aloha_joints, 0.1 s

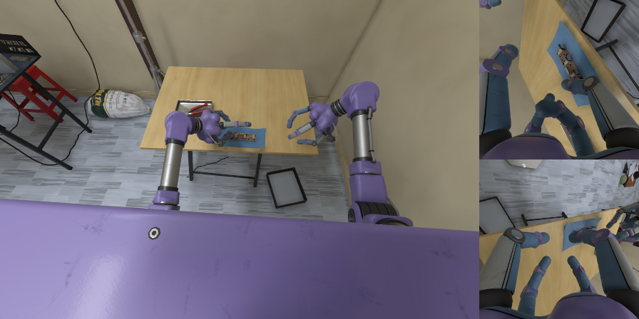R joints 22 14 84 98 -131 11, 595 -208 135, -1 59 -81, 71 58 41, 60, tips 0 -39 179, 40 0 179, 0 40 179, -40 0 179. L joints 3 -3 101 59 -84 20, 620 93 112, 50 -56 -66, -84 -15 -51, 27, tips 0 20 179, 110 0 179, 0 -27 179, 26 0 113. Camera 85 4 791, 48 3 -88, 7 -100 0
[0.052, -0.044, 1.757, 1.022, -1.472, 0.356, 0.14, 0.000, 0.020, 0.179, 0.110, 0.000, 0.179, 0.000, -0.027, 0.179, 0.026, 0.000, 0.113, 0.381, 0.239, 1.465, 1.712, -2.287, 0.191, 0.31, 0.000, -0.039, 0.179, 0.040, 0.000, 0.179, 0.000, 0.040, 0.179, -0.040, 0.000, 0.179]

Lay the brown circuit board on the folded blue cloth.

[0.055, 0.087, 1.799, 1.149, -1.499, 0.416, 0.14, 0.000, 0.020, 0.179, 0.109, 0.000, 0.178, 0.000, -0.027, 0.179, 0.026, 0.000, 0.113, 0.381, 0.239, 1.465, 1.712, -2.288, 0.192, 0.31, 0.000, -0.039, 0.179, 0.039, 0.000, 0.179, 0.000, 0.040, 0.179, -0.040, 0.000, 0.179]
